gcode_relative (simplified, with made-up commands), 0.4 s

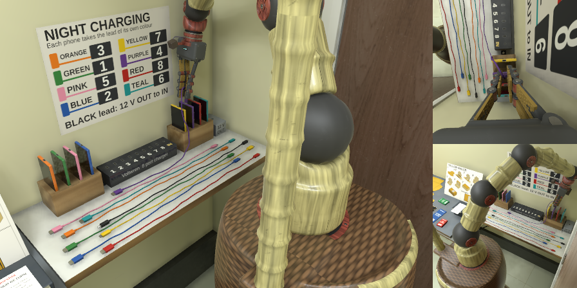R 663 -248 201, 3 19 -98, 100 0 3, 11. Base. Camera -239 533 695, 60 -62 -51, -72 -70 0

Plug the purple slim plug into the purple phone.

G91 G1 X-0.2 Y2.5 Z0.1 A0.0 B0.0 C0.0 S5.6
